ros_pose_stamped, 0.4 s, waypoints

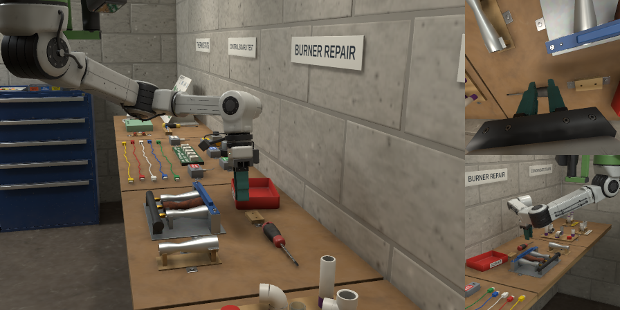R 785 -44 106, 1 -22 -97, 10 97 -22, 23. Base. Camera 476 -1125 481, 25 94 -23, 97 -25 1
pose: {position: {x: 0.7852, y: -0.0443, z: 0.1063}, orientation: {x: 0.049, y: 0.992, z: -0.113, w: 0.008}}
gripper: {position: 0.0233}
base: {forward: 0.0000, left: 0.0000, turn_left: 0.000}

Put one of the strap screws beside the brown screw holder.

pose: {position: {x: 0.7520, y: -0.0296, z: 0.1088}, orientation: {x: 0.427, y: 0.902, z: -0.050, w: 0.024}}
base: {forward: 0.0001, left: -0.0003, turn_left: 0.000}
